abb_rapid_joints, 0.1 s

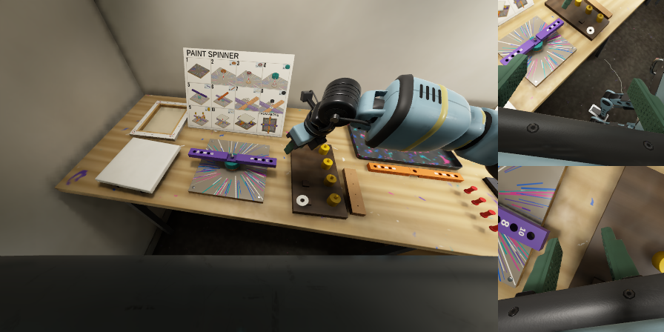R joints 106 42 -88 108 -107 73 39, 531 -144 117, 31 18 -94, 49 -87 0, 44. L joints 54 80 24 131 -44 82 -5, 284 268 426, 31 -75 -58, -92 -38 1, 110. Torso joints 450. Base. Head 0 53. Camera 162 0 506, 60 0 -80, 0 -100 0
T_ROB_R: MoveAbsJ [106.3,41.6,-88.0,108.1,-106.8,73.4,39.2], vmax, fine, tool0;
T_ROB_R: g_MoveTo 44.1;
T_ROB_L: MoveAbsJ [53.8,79.7,24.1,131.0,-44.1,82.5,-5.4], vmax, fine, tool0;
T_ROB_L: g_MoveTo 110.0;
Set_torso [450.4];
Set_base [0.0,0.0,0.0];
Set_head [0.0,52.9];

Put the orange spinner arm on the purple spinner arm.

T_ROB_R: MoveAbsJ [106.3,48.1,-88.2,111.0,-110.2,77.3,55.6], vmax, fine, tool0;
Set_base [0.1,0.1,0.0];
